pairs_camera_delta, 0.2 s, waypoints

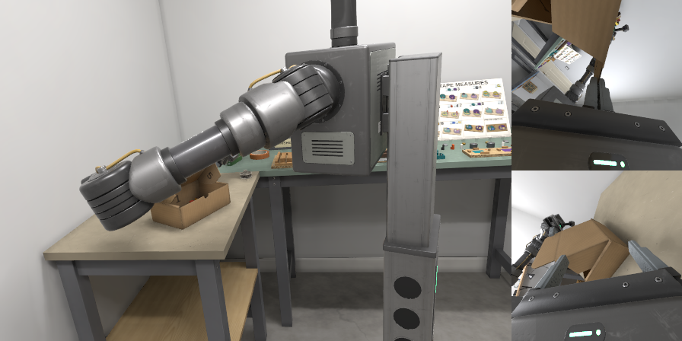R -168 -26 1367, -59 53 -61, -32 54 78, 110. L -245 -10 1088, 59 -30 75, -62 -76 19, 2. Base. Camera 1365, -10 -95 -30

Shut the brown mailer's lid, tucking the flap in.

R: position x=-23 y=+14 z=-18 rotation rx=-3.2 ry=-3.3 rz=+1.3 | L: position x=+4 y=+6 z=-1 rotation rx=+0.9 ry=-0.7 rz=+1.8 grip=-2 | base forward=+0 left=+0 turn_left=+0.0
